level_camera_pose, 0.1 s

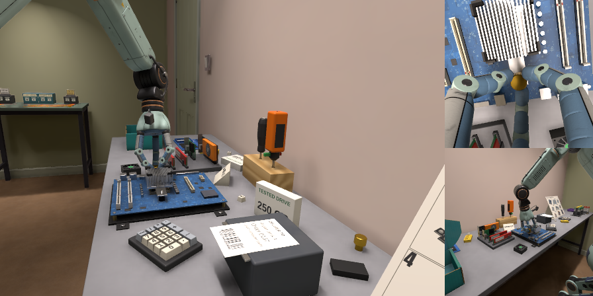R -173 238 704, 11 94 -33, -91 23 34, 16, tips 0 -16 146, 16 4 146, -11 11 145. Base. Camera 303, 1 25 97, 100 -4 0
R457559426511594467409523534016t500500500i500500500m500500500 B500500500

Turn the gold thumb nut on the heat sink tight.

R457559426511594467438533572001t500515491i476497488m513483490
